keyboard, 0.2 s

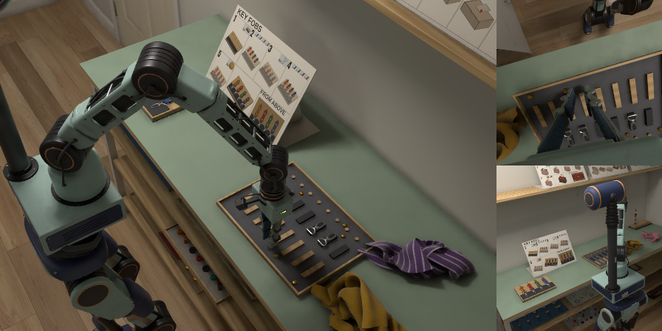R 54 1306 991, -1 100 1, -55 -2 83, 21. Base. Camera 2211, 0 72 69, 100 0 0

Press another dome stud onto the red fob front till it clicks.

> d12 f2 s22
